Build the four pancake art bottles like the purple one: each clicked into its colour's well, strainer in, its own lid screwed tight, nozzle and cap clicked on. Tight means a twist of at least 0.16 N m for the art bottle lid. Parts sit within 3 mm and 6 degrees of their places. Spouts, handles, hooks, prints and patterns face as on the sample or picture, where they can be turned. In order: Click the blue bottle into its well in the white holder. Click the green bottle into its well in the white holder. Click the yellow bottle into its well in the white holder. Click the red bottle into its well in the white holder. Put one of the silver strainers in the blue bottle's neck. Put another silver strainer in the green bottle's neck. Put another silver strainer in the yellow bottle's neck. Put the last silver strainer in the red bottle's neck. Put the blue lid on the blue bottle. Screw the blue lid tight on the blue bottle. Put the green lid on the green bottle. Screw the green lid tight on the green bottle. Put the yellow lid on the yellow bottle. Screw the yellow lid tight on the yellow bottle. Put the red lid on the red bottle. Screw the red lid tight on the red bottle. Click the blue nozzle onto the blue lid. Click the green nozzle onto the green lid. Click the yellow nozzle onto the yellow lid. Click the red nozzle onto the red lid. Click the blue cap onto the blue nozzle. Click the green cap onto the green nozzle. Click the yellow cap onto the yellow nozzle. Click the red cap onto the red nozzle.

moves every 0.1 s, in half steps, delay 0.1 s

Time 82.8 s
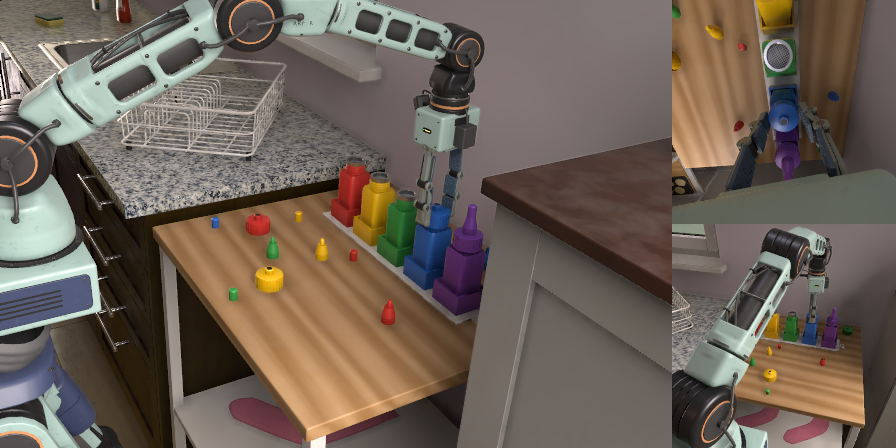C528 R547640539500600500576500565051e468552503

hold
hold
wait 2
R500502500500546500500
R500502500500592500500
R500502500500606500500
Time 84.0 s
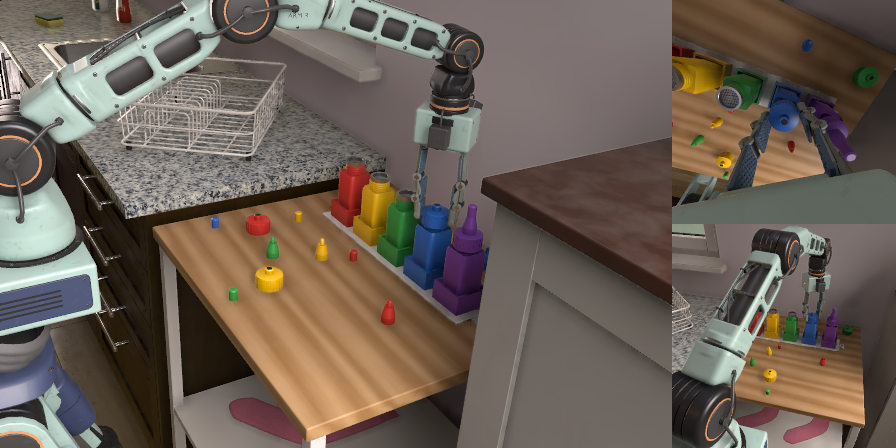C528 R547641538500600501581500441047e466552510

R500502500500610500500
R500502500500610500500
R500502500500608500500
R500502500500610500500
R500502500500610500500e494506526
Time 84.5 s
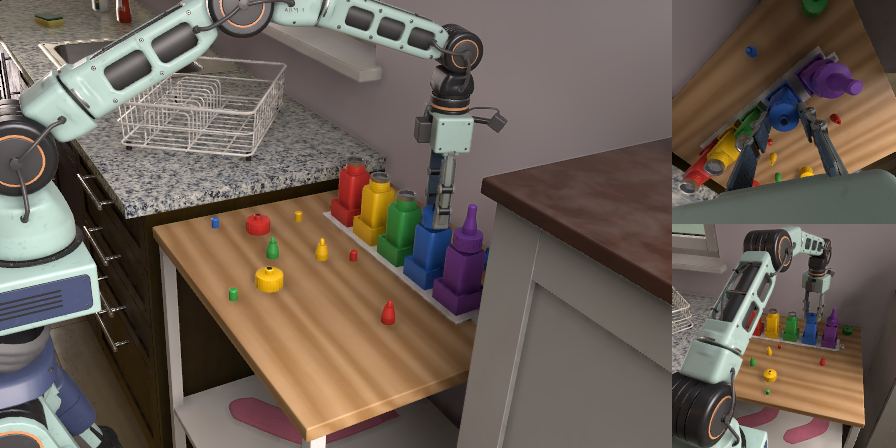C528 R547641538500600500502500400047e465552513

R500502500500610500500
R500502500500608500500
R500502500500608500500
R500502500500610500500
R500502500500608500493
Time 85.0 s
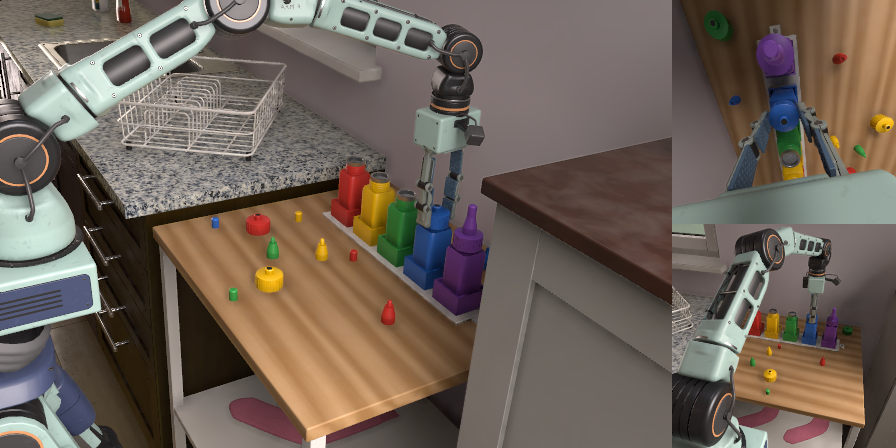C528 R547641538500600500410500456047e463554520

R500502500500588500500
R500502500500566500500
R500502500500554500500
R500502500500546500500
R500502498500534500504
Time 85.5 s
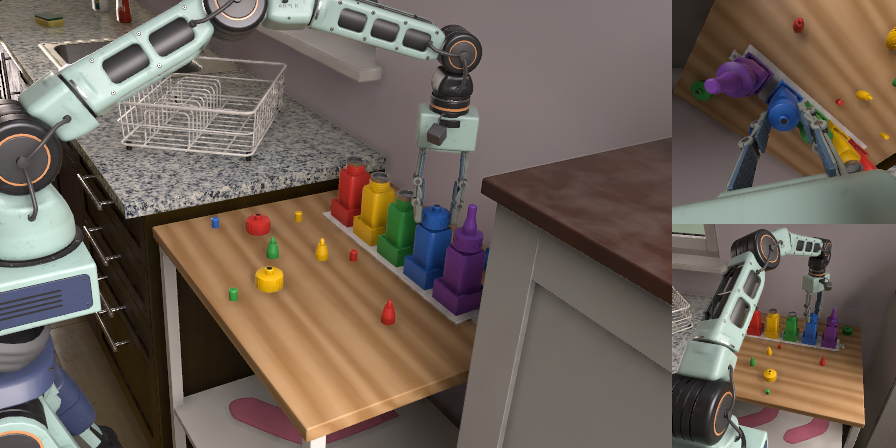C528 R547641538500600501401500513046e463555522

R500502498500522500500
R500500498500512500500
hold
hold
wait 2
R500500498498512500504
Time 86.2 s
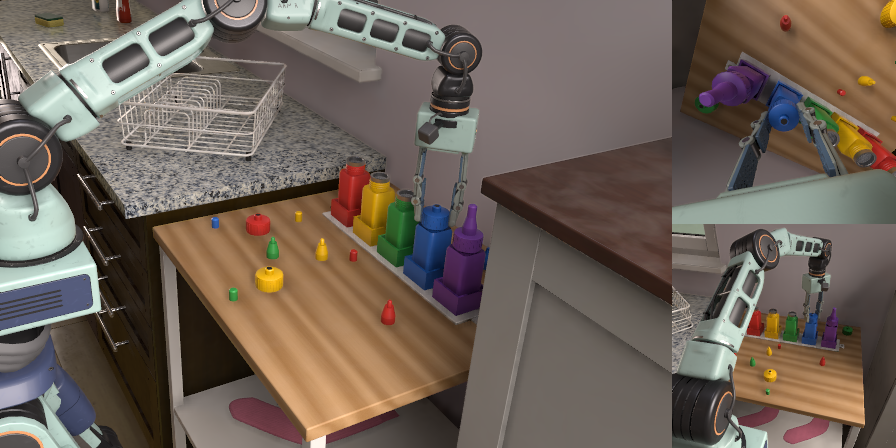C528 R547641538500600501403499526045e462555522

R500502498498522500500
R500502500500524500500
R500502500500520500504
hold
R502502502500508500500
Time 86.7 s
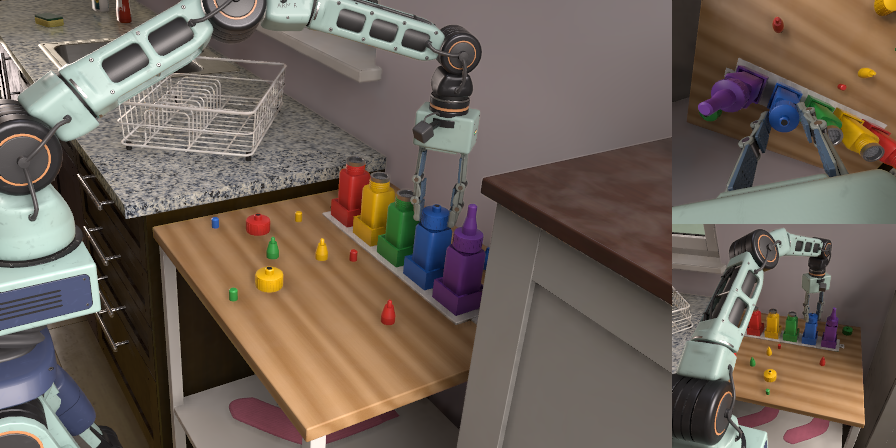C528 R547641538500600500407500538046e462556523

hold
hold
hold
hold
R500500500500514500500
R502500500500522500500
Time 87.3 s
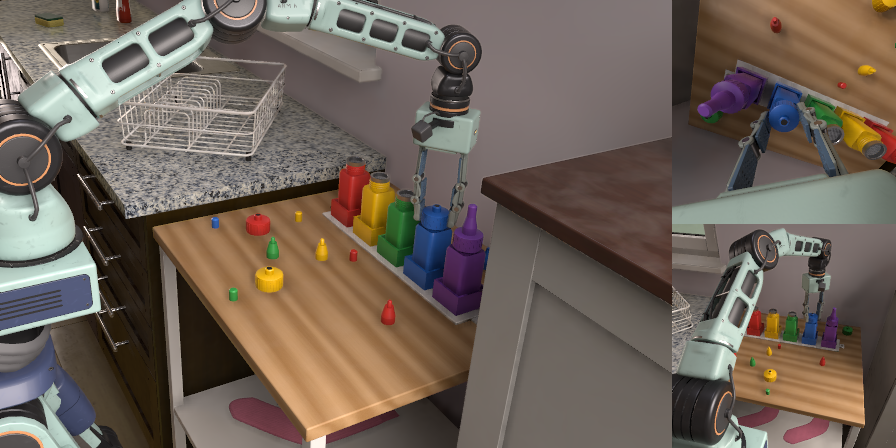C528 R547641538500600500409500541046e462556523

R500500500500522500500
R500500500500518500500
R500500500500512500500
hold
hold
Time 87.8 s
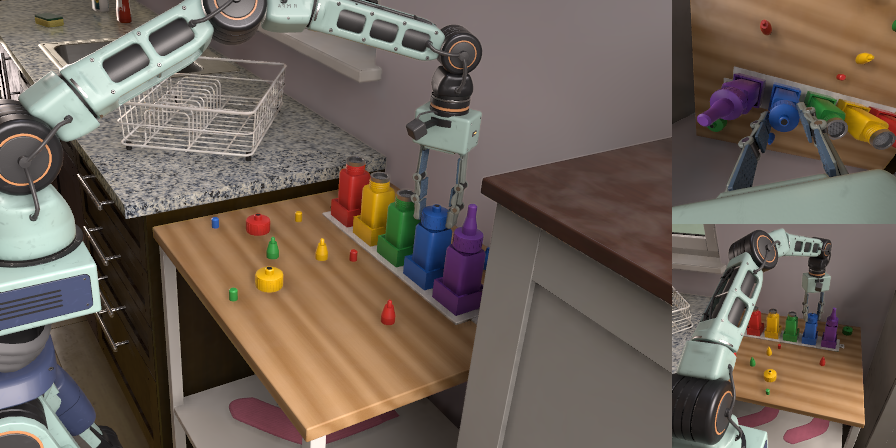C528 R547641538499600500414499551046e462556524

R500500500500504500513
hold
hold
hold
hold
hold
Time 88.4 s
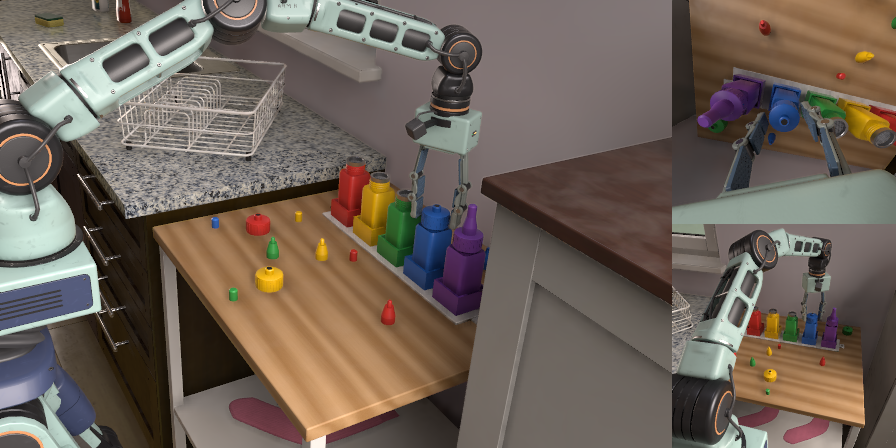C528 R547641538499600500415499552059e462556524

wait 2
R500484500
R502464500500494498500
R506444498502466494500
R508432495505436490500
R521426488505418486500
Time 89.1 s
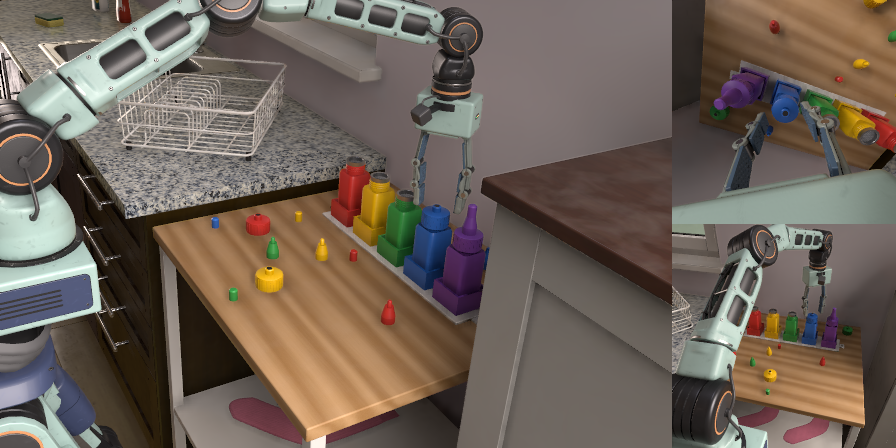C528 R548631538503600502404503530059e460550521

R536428481503414484505
R552438472499412482500
R565452467498412480504
R571470464496412480500
R577484460492412477500
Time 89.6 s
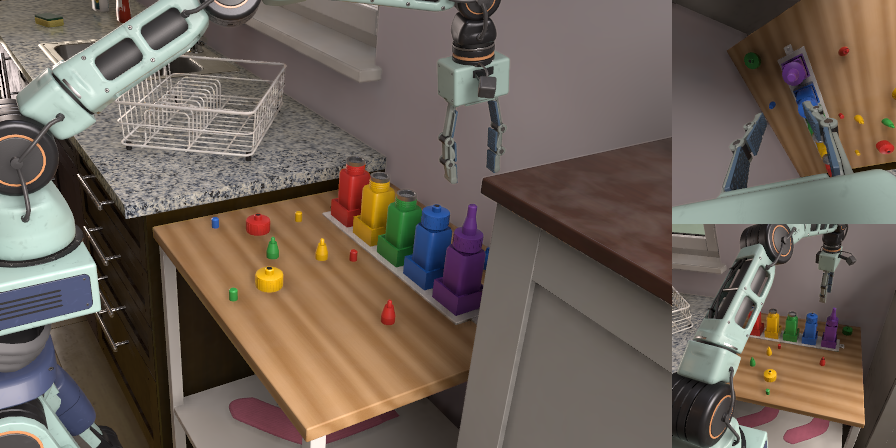C528 R561616531515598509411517458066e463548512

R579500460490414475500
R579512460490414475500
R573532464486414473500
R565548469484416471500
R552560476482416471500
